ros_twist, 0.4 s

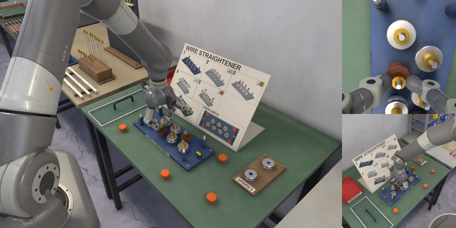R 503 327 66, 0 0 -100, 98 18 0, 18, tips 0 -22 176, 30 122 160, 0 19 178, -30 124 158. Base. Camera 161 -420 725, 37 71 -60, 88 -48 -4

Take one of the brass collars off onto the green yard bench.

twist: {linear: {x: 0.000, y: 0.000, z: 0.006}, angular: {x: 0.00, y: 0.00, z: 0.00}}
gripper: {position: 0.001}
thumb: {thumb_x: 0.000, thumb_y: 0.011, thumb_z: -0.003}
index: {index_x: 0.000, index_y: -0.024, index_z: 0.020}
middle: {middle_x: 0.000, middle_y: -0.015, middle_z: -0.004}
ring: {ring_x: 0.000, ring_y: -0.024, ring_z: 0.018}
cmd_vel: {linear: {x: 0.000, y: 0.000}, angular: {z: 0.000}}
